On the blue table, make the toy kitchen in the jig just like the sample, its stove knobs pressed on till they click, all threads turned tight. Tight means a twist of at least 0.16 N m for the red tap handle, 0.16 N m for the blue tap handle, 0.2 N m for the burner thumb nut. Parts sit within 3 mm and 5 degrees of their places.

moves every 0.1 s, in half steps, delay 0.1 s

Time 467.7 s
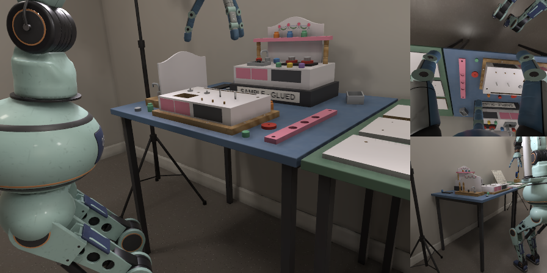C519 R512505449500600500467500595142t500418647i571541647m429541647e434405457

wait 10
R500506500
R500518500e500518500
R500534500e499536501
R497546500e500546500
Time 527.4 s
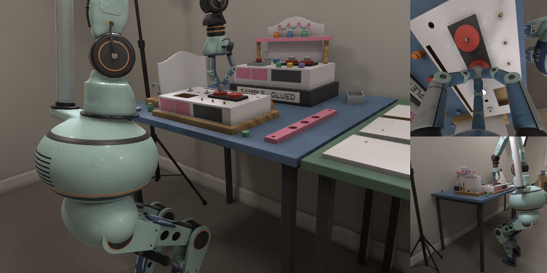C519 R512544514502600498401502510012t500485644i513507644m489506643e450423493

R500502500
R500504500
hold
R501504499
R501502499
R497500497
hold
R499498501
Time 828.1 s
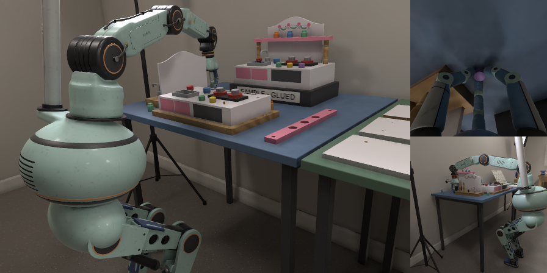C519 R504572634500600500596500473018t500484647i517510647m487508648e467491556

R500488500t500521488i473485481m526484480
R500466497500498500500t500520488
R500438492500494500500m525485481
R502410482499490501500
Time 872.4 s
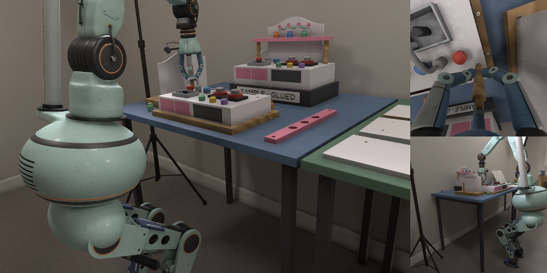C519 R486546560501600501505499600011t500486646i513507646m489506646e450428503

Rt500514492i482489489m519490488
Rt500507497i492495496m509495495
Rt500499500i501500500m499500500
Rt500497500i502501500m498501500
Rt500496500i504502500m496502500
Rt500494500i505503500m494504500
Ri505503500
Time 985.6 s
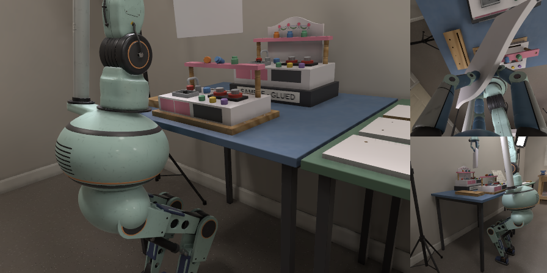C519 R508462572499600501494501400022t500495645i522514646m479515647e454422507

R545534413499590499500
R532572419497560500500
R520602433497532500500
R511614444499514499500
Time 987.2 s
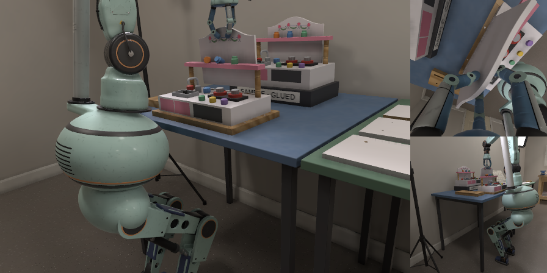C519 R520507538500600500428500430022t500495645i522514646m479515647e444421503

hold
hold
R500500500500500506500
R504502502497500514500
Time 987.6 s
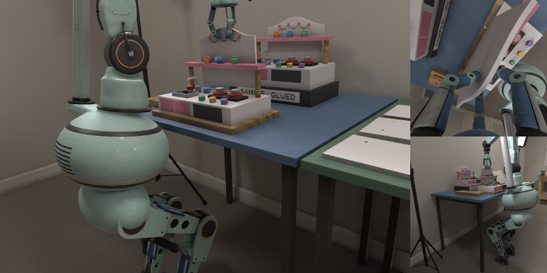C519 R520507538499600500428499430022t500495645i522514646m479515647e444421503

R507504502496500517500
R507506499498500515500
R503506497498500510500
R500508500
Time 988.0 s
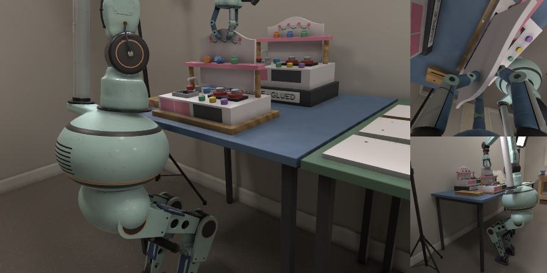C519 R521508538488599498429490430022t500495645i522514646m479515647e451422506

R500508500
R501506501
R503504503
R505502506
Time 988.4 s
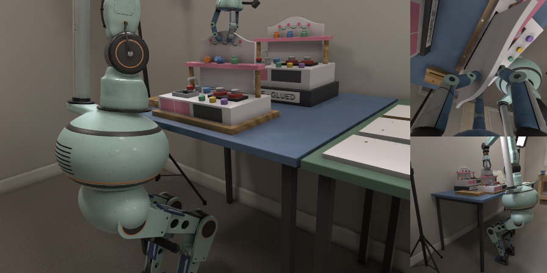C519 R521510538487599497429489430022t500495645i522514646m479515647e452422507

R505500506
R505500506
R505500506503500500500
R504500504504500499500
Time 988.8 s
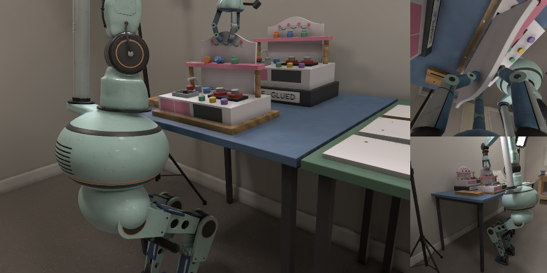C519 R522511539487599497429489430022t500495645i521514646m479514647e454422508

R503500500503500497500
R501500499504500496500
R500500497504500496500
R497500494503500497500
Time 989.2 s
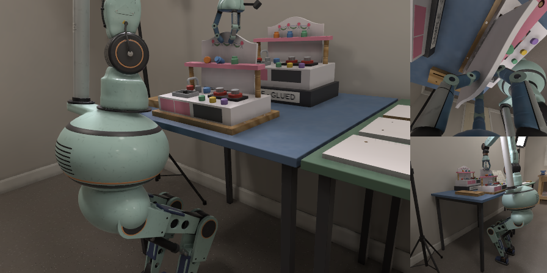C519 R523511540489599501429493430022t500495645i521514646m479514647e453422507

R498500491503500497500
R498500489502500496500
R498502489502500496500
R498502489
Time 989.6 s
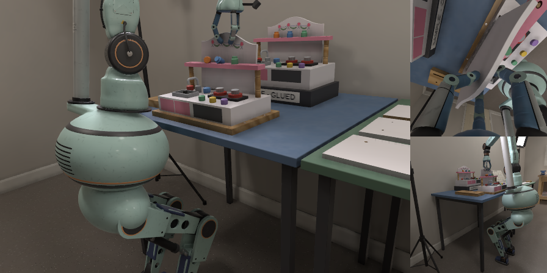C519 R522512538492600502429496430022t500495645i521514646m479514647e451422506

R501500489
R503502492500500497500
R502504496
R497506500497500497500
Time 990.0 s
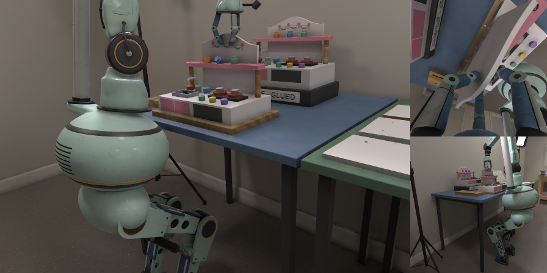C519 R523513536494600503428497430022t500495645i521514646m479514647e449422506

R496506504
R495506507497500497500
R494508505497500497500
R496508504497500497500
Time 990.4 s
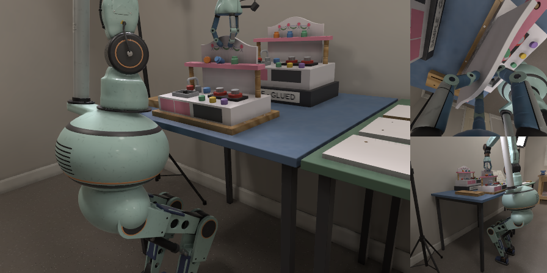C519 R522514537495600501428497430022t500495645i521514646m479514647e449422506

R494506505497500497500
R495506507497500497500
R496506504
R499506501
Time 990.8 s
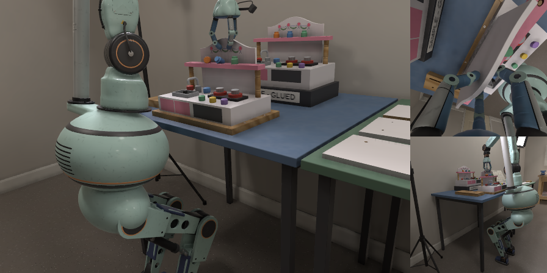C519 R521516538497600499428497430022t500495645i521514646m479514647e448421505

R500506500
R500504500
R500498500
hold
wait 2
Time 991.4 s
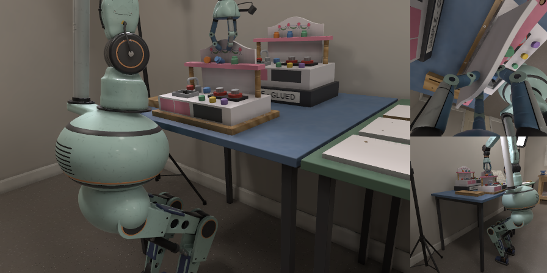C519 R521517538497600499428497430021t500495645i521514646m479514647e449422505

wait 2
Rt500502499i500498500m500498500
R499496501t500501499i500499500m500499500
R497478500t500499500i501500500m499500500
R497454497t500498500i503501500m497501500
R497428497t500497500i504502500m496502500
R497410497t500478500i515507500m486507500
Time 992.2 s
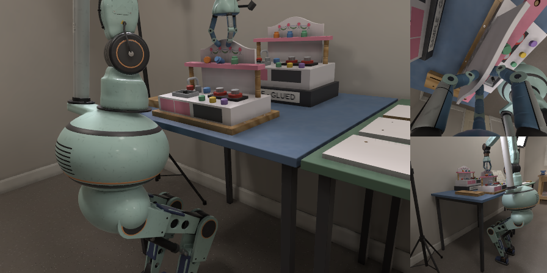C519 R520512538498600499428497430026t500492646i523515647m478515647e447421504

R497418497t500475500i512506500m488505500
R499436499499500501500i506502500m494502500
R500466500t500491501i498498500m502498500
R500490500i495496500m504497500
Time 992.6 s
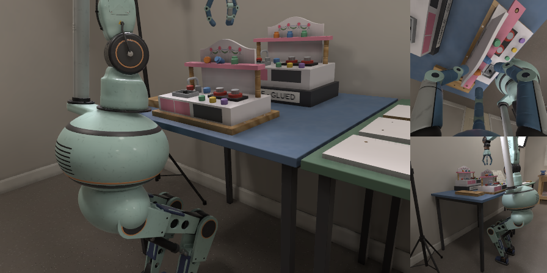C519 R520495537498600499428497430058t500469646i534521647m466520647e442421503

hold
hold
R500500500
hold
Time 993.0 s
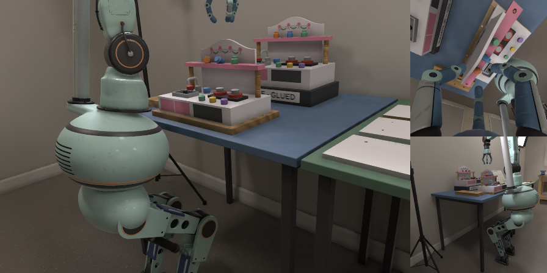C519 R520494537497600498428497430053t500466647i530517647m470518647e442421503

hold
B499498500
B496495500
B493492500
B490488500
B488485500
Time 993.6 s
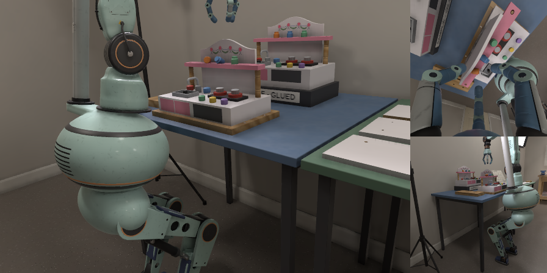C519 R520494535497600498428497430053t500466647i529517647m470517647e443421500

B486482500
B483479501
B481476501
B479473500
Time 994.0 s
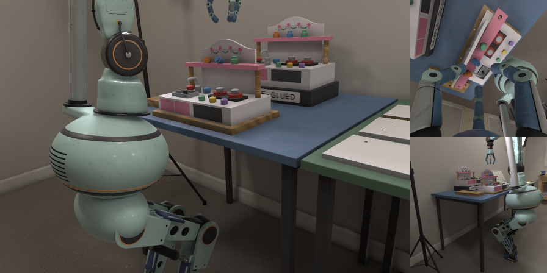C519 R521494525497600498428497430053t500466647i529517647m470517647e444421490

B476470500
B475468500
B473467501
B472466501
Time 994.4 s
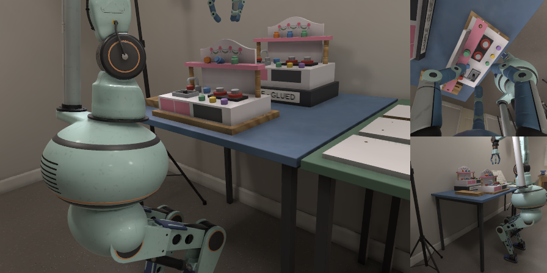C519 R523494509497600498428497430053t500466647i529517647m470517647e445421474

B471464501
B470462500
B470461500
B470461500
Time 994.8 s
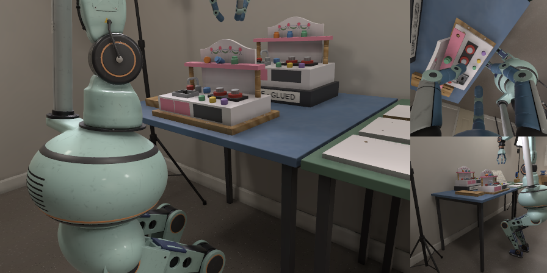C519 R524494489497600498429497430053t500466647i529517647m470517647e447421454

B469462501
B469462501
B469461501
B470462500
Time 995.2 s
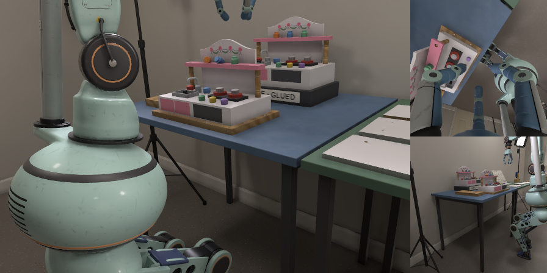C519 R526494467497600498429497430053t500466647i529517647m470517647e449421432

B471464500
B473466500
B474467501
B475468501
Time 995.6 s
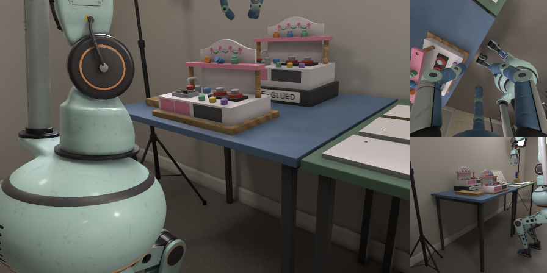C519 R528494447497600498429497430053t500466647i529517647m470517647e451421412

B476470501
B478473500
B481477500
B483479500
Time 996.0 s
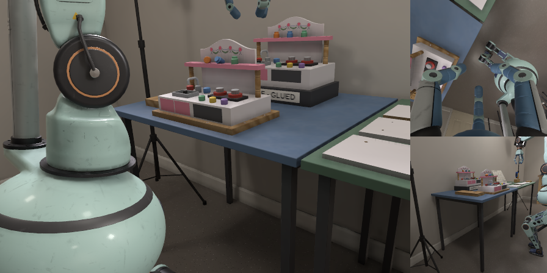C519 R530494430497600498429497430053t500466647i529517647m470517647e453421395

B486482500
B488485500
B491488500
B493491500
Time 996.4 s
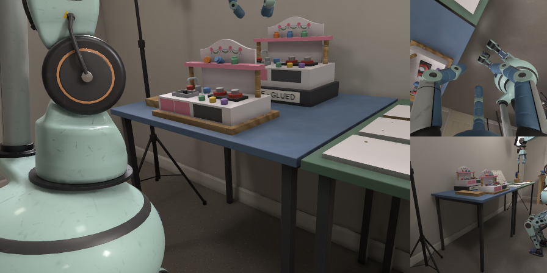C519 R531494420497600498429497430053t500466647i529517647m470517647e454421385

B496495500
hold
hold
hold
